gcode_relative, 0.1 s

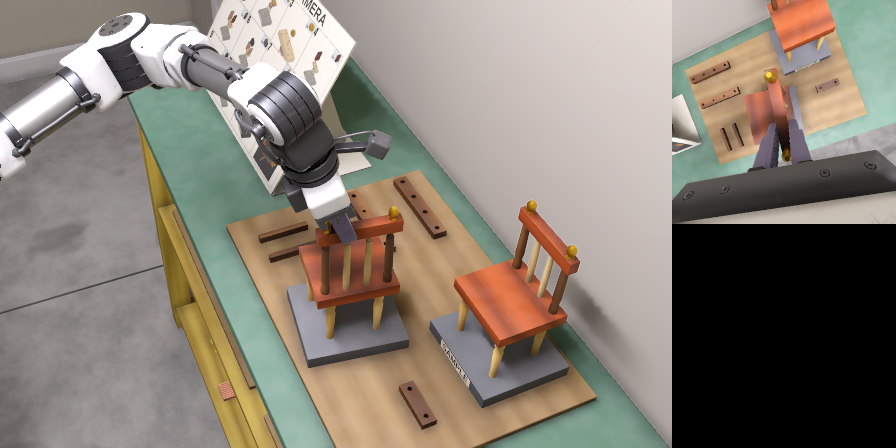R 747 -221 257, 34 -3 -94, -17 -99 -3, 15. Base. Camera 397 -911 1020, 32 64 -70, 91 -42 2

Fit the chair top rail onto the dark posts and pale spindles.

G91 G1 X0.1 Y0.0 Z-2.1 A0.0 B0.0 C0.0 S0.0
